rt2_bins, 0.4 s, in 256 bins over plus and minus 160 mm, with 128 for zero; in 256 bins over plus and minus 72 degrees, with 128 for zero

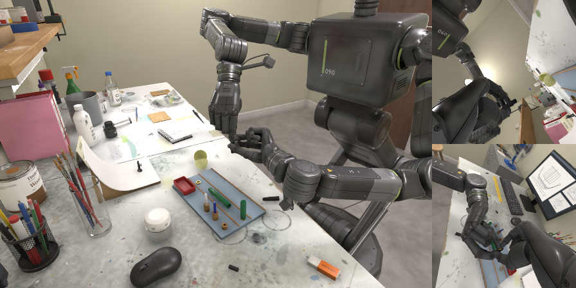R 509 -29 188, -4 -3 -100, 73 68 -5, 5, tips 15 32 125, 16 61 126, 6 44 74, -9 40 66, -21 39 59. L 505 -25 158, 50 -87 2, 86 50 -7, 6, tips 15 -35 124, 24 -56 125, 7 -56 125, -11 -43 56, -22 -42 51. Base. Camera 898 478 511, -48 -73 -48, -82 57 -4

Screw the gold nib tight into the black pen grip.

0 129 128 129 132 129 191 242 128 128 128 128 128 128 128 128 128 128 128 128 128 128 128 128 128 128 128 128 128 255 128 128 128 128 128 128 128 128 128 128 128 128 128 128 128 128 128 128
